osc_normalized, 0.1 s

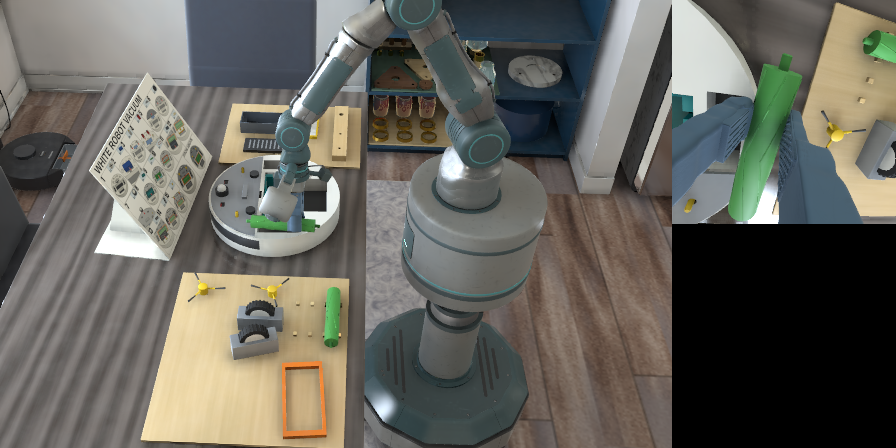R 435 136 879, 0 16 -99, 8 98 16, 28. Base. Camera 338 1475 2103, 0 -74 -67, -100 -2 2

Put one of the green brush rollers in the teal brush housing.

[0.035, -0.116, 0.001, -0.001, 0.001, -0.306, 0.60, 0.000, 0.000, 0.000]
